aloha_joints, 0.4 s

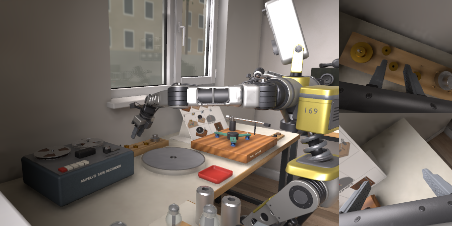R joints 78 67 -63 97 -115 80 41, 549 -404 952, 54 -14 -83, -24 -97 0, 110. L joints 88 50 -100 69 -107 55 44, 629 393 817, 48 14 -87, 29 -96 0, 35. Torso joints 313. Base. Camera -435 1052 1172, 76 -62 -19, -63 -77 1
[1.531, 0.869, -1.748, 1.202, -1.876, 0.962, 0.765, 0.32, 1.357, 1.170, -1.106, 1.687, -2.015, 1.395, 0.716, 1.00, 0.313, 0.000, 0.000, 0.000]

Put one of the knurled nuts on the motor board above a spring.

[1.521, 0.859, -1.747, 1.182, -1.873, 0.952, 0.755, 0.32, 1.357, 1.169, -1.106, 1.686, -2.015, 1.395, 0.715, 1.00, 0.313, 0.000, 0.000, 0.000]
